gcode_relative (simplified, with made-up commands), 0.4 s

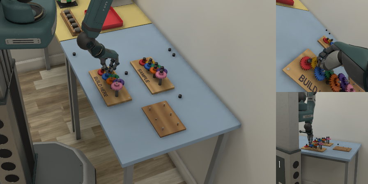R 357 165 55, 0 3 -100, 91 40 1, 4, tips 13 37 124, 26 57 126, 6 55 124. Base. Camera 280 -1133 1096, 12 73 -67, 99 -12 6

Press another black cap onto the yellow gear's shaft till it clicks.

G91 G1 X0.1 Y0.9 Z4.9 A0.0 B0.0 C0.0 S0.0
